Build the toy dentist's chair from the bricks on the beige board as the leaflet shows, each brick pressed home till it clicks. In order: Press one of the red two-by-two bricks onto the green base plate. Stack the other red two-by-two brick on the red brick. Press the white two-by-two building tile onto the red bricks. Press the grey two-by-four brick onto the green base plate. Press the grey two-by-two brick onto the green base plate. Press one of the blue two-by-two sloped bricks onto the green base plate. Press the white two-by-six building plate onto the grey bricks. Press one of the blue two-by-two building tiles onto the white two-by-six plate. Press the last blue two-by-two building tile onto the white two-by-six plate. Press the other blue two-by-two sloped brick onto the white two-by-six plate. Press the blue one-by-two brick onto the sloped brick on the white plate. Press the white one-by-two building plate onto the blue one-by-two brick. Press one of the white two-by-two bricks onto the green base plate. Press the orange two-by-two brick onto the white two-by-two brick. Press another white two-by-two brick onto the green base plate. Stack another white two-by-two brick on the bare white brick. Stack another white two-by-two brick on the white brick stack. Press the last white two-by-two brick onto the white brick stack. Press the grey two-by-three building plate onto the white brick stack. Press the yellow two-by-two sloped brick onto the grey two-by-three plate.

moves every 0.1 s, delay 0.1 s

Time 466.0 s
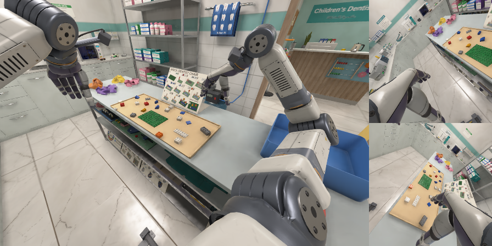C536 R530553368500600500428500569096t515488623i521606624m504606625r487607622l472604602e600563327 L419545347500600500572500430096t515512623i521394624m504394625r487393622l472396602e411529257 E454536

B513501453
B515502448
B517503443
B519504438
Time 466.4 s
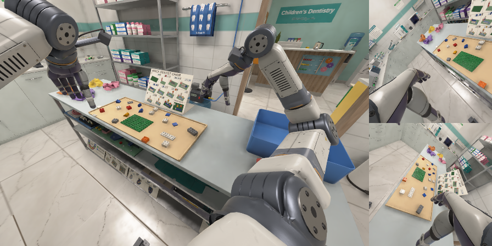C536 R531553368500600500428500570096t515488623i521606624m504606625r487607622l472604602e601563326 L419545347500600500572500430096t515512623i521394624m504394625r487393622l472396602e411529257 E454536

B520505434
B522507430
B524509426
B525510423
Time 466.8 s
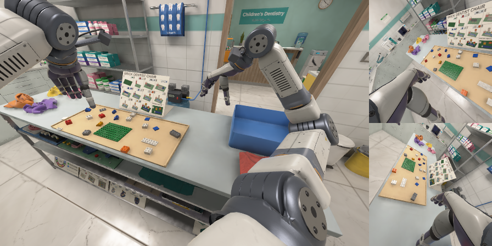C536 R530554368500600500428500570096t515488623i521606624m504606625r487607622l472604602e600563326 L419545347500600500572500430096t515512623i521394624m504394625r487393622l472396602e411529257 E454536

B526512420
B527515418
B527518416
B527520413
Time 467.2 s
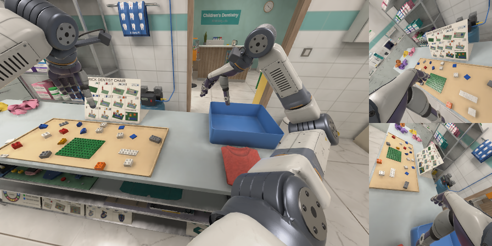C536 R531554367500600500428500570096t515488623i521606624m504606625r487607622l472604602e600563326 L419545347500600500572499430096t515512623i521394624m504394625r487393622l472396602e411529257 E454536

B527522412
B526524411
B524526411
B522528410
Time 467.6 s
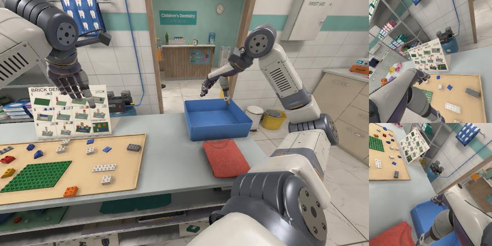C536 R531554367500600500428500570096t515488623i521606624m504606625r487607622l472604602e601563326 L419545347500600500572499430096t515512623i521394624m504394625r487393622l472396602e412529257 E454536

B520528412
B518529412
B516530413
B514530414
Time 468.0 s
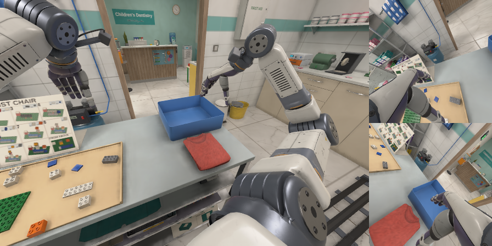C536 R531554367500600500428500570096t515488623i521606624m504606625r487607622l472604602e601563326 L419545347500600500572499430096t515512623i521394624m504394625r487393622l472396602e411529257 E454536

B511529417
B508528420
B507527422
B505525426
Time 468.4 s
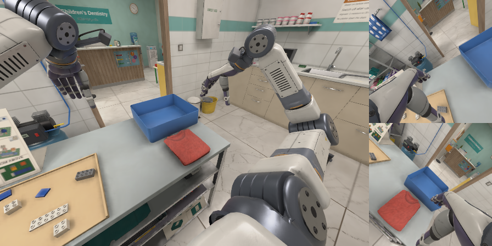C536 R531553368500600500428500570096t515488623i521606624m504606625r487607622l472604602e600563327 L419545347500600500572500430096t515512623i521394624m504394625r487393622l472396602e411529257 E454536

B503523429
B501521433
B500519438
B500517443
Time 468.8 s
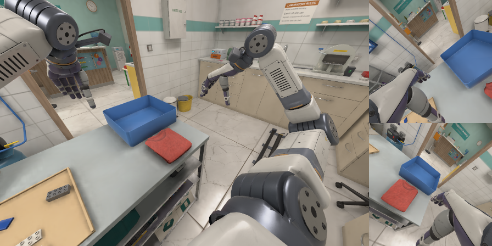C536 R531553368500600500428500570096t515488623i521606624m504606625r487607622l472604602e601563327 L419545347500600500572500430096t515512623i521394624m504394625r487393622l472396602e411529257 E454536

B499515447
B498513452
B498511458
B499510464
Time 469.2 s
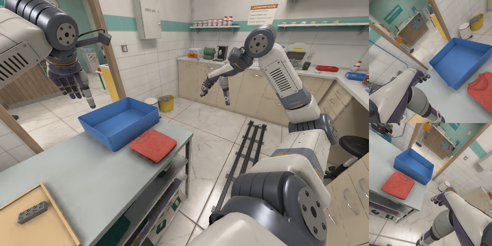C536 R531553368500600500428500570096t515488623i521606624m504606625r487607622l472604602e601563327 L419545347500600500572500430096t515512623i521394624m504394625r487393622l472396602e411529257 E454536

B499508469
B498506475
B498504481
B499503487
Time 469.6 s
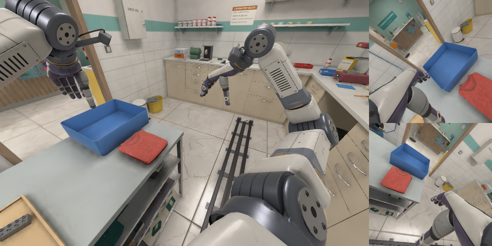C536 R531553368500600500428500569096t515488623i521606624m504606625r487607622l472604602e601563327 L419545347500600500572500430096t515512623i521394624m504394625r487393622l472396602e411529257 E454536

B500501493
hold
hold
hold
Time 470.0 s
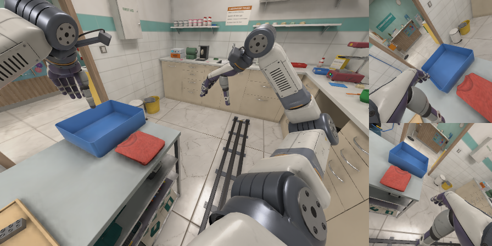C536 R531554367500600500428500569096t515488623i521606624m504606625r487607622l472604602e601563326 L419545347500600500572500430096t515512623i521394624m504394625r487393622l472396602e411529257 E454536

hold
E502500
E515500
E538501
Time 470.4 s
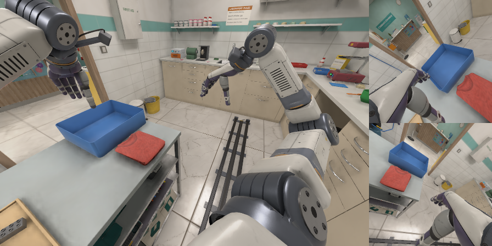C536 R532553367500600500429500570096t515488623i521606624m504606625r487607622l472604602e602563325 L421545348500600500571500430096t515512623i521394624m504394625r487393622l472396602e412529258 E455536

E568502
E599504
E626505
E648505
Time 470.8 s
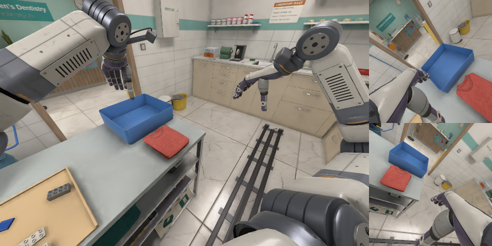C537 R578553348500600500457500590096t515488623i521606624m504606625r487607622l472604602e629563285 L466545368500600500543500410096t515512623i521394624m504394625r487393622l472396602e427529287 E475536

E662505
E670506
E669506
E659506
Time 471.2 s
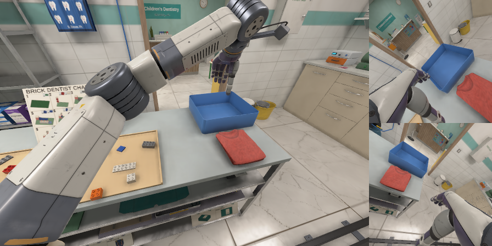C538 R636553271500600500525500597096t515488623i521606624m504606625r487607622l472604602e636562190 L563544357500600500475500403096t515512623i521394624m504394625r487393622l472396602e481529320 E514538

E643505
E620504
E591503
E558502
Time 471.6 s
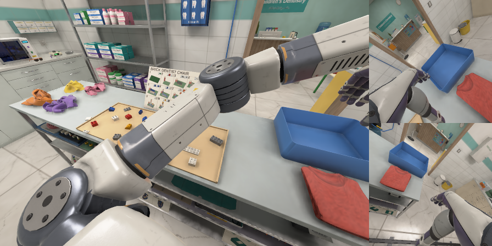C539 R639552194500600500572500570096t515488623i521606624m504606625r487607622l472604602e596562125 L621544306500600500428500430096t515512623i521394624m504394625r487393622l472396602e532528316 E546539

hold
hold
hold
hold
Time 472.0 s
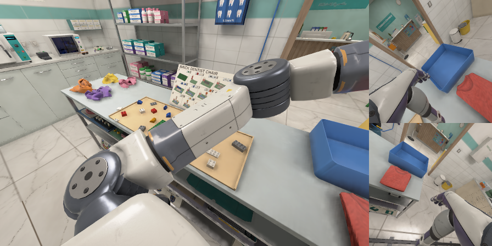C540 R634552179500600500579500562096t515488623i521606624m504606625r487607622l472604602e584562116 L629544293500600500421500438096t515512623i521394624m504394625r487393622l472396602e541528313 E552539

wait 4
Li501500500r500513502l500503502
Li502500500m501500500r500540494l502524507
Li502500500m502500500r502561468l506556494
Lr503549450l507560465
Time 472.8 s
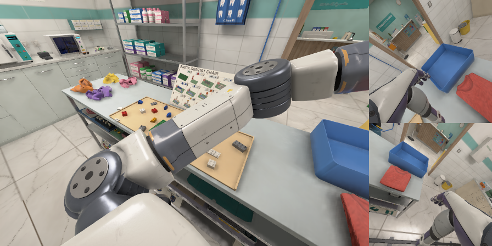C540 R634552179500600500579500562096t515488623i521606624m504606625r487607622l472604602e584562116 L629544292500600500421500438096t515512623i523395624m505394625r487424620l473413609e541528313 E552539

Lr502522455l504536454
Ll501507468
Ll500499487
Lt500498501i501503501m500502500r500500497l501499495
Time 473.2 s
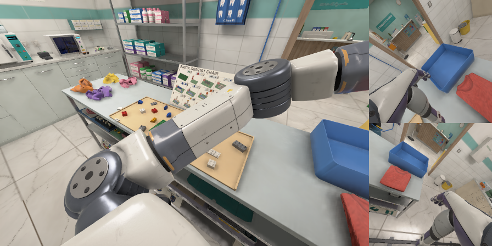C540 R634552179500600500579500562096t515488623i521606624m504606625r487607622l472604602e584562116 L629544292500600500421500438096t515512623i523394624m506394625r490460568l478461564e541528313 E552539

L492500505500498500500t500488501i500515501m500512500e493496509
L480501513500495500500t500489501e484490521
L466502523500493500500t500487500i500511500m500512500e473487534
L457503530500492500500t500488500i500510500m500512500e467491541
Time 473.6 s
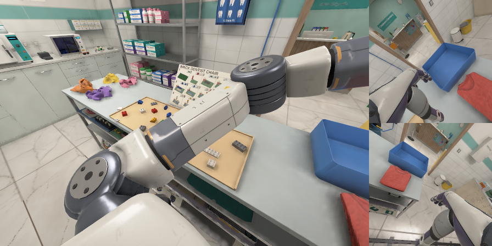C540 R634552180500600500579500562096t515488623i521606624m504606625r487607622l472604602e584562116 L622544297500600500425500434077t515500624i523410625m506406625r490460566l479461560e535525320 E552539

L452504532500492500500t500487500i500511500m500512500e462491541
L451504532499492501500t500487500i500511500m500512500e459492539
L451504532499493501500t500494500i500501500m500502500l500500499e459496536
L451504532500493501500t500501500i500501500m500501500e458499533
